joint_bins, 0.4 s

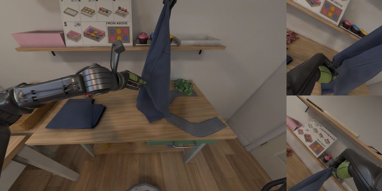R joints -27 144 68 81 104 -55 33, 538 -147 1445, 48 14 -86, 83 24 51, 0, tips 15 40 125, 22 51 126, 5 51 126, -12 47 122, -28 49 109. L joints 95 31 -77 120 49 -68 140, 483 -57 1173, 21 -84 -50, -94 -32 14, 0, tips 15 -39 125, 21 -53 126, 4 -50 125, -13 -47 122, -28 -49 109. Torso joints 430. Base. Head -7 40. Camera 108 -12 1408, 76 -9 -65, -12 -99 0

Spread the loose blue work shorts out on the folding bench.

132 130 123 131 122 126 140 0 128 128 128 128 128 128 128 128 128 128 128 128 128 128 128 152 143 127 123 156 124 86 0 128 128 128 128 128 128 128 128 128 128 128 128 128 128 128 127 128 128 128 128 128
